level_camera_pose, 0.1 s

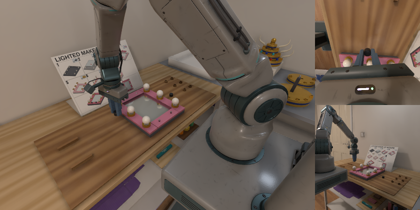R -168 416 527, -2 100 0, -83 -1 56, 21. Base. Camera 534, 0 59 81, 100 0 0
R458604382498600500417499556021 B500500500

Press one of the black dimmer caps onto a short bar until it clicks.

R473604384499600500420500560000
